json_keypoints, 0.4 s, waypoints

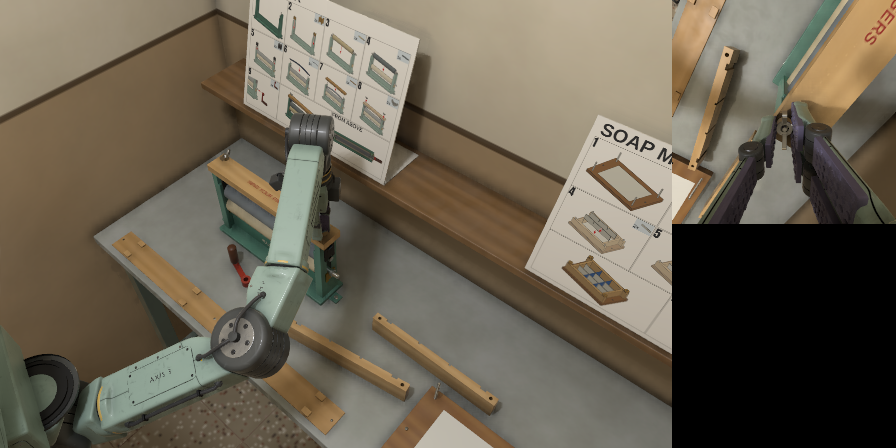R 782 99 1046, 0 0 -100, 65 76 0, 13. Base. Camera 423 -563 1911, 34 57 -75, 84 -54 -2
{"arm": {"points": [782.2, 99.5, 1165.6, 771.7, 86.8, 1045.6, 792.8, 111.7, 1045.5]}, "base": [0.0, 0.0, 0.000]}

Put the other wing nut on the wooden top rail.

{"arm": {"points": [782.1, 99.5, 1165.0, 767.9, 82.6, 1045.0, 796.3, 116.0, 1044.9]}, "base": [0.1, 0.1, 0.000]}
